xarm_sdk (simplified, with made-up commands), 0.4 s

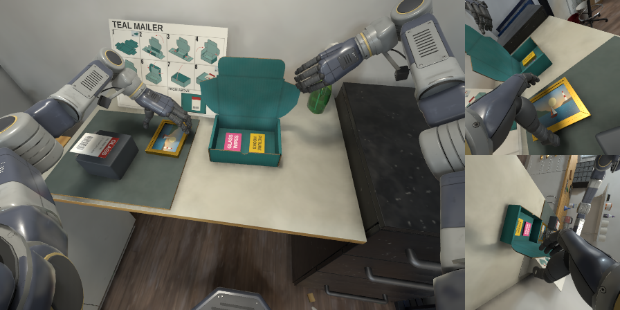R 670 -125 1118, 51 49 -70, -78 61 -14, 40, tips 15 20 124, 21 75 125, 4 75 125, -13 75 122, -27 76 109. L 583 294 958, 0 -4 -100, 3 100 -4, 96, tips 15 24 116, 21 -117 117, 4 -119 118, -12 -119 115, -28 -113 96. Base. Head 8 52. Camera 110 11 1474, 61 9 -79, 14 -99 0
right.set_servo_cartesian([670.1, -125.1, 1118.0, -168.6, 44.2, -120.0])
right.set_gripper_position(352)
right.move_thumb(15.1, 19.8, 124.3)
right.move_index(21.1, 74.5, 125.4)
right.move_middle(3.9, 74.7, 125.1)
right.move_ring(-12.7, 74.7, 121.9)
right.move_little(-27.3, 76.4, 109.2)
left.set_servo_cartesian([582.9, 294.1, 958.5, -178.0, -0.1, 178.2])
left.set_gripper_position(850)
left.move_thumb(15.3, 23.9, 116.0)
left.move_index(20.9, -117.4, 116.8)
left.move_middle(4.3, -118.7, 118.4)
left.move_ring(-12.3, -118.7, 114.5)
left.move_little(-27.6, -112.9, 95.9)
base.move(0.0, 0.0, 0.0)
head.move(8.0, 51.9)

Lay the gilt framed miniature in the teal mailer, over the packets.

right.set_servo_cartesian([670.2, -125.0, 1118.0, -168.6, 44.1, -120.0])
right.set_gripper_position(357)
right.move_thumb(15.2, 19.6, 124.3)
right.move_middle(4.0, 75.3, 125.7)
right.move_ring(-12.7, 74.8, 121.8)
right.move_little(-27.4, 76.6, 109.2)
left.set_servo_cartesian([581.4, 294.0, 924.2, -178.5, -0.2, 177.7])
left.move_thumb(14.7, 24.5, 115.5)
left.move_middle(4.4, -118.9, 118.3)
left.move_ring(-12.3, -118.6, 113.8)
left.move_little(-28.2, -115.4, 93.4)
base.move(0.2, 0.0, 0.0)
head.move(7.9, 51.9)
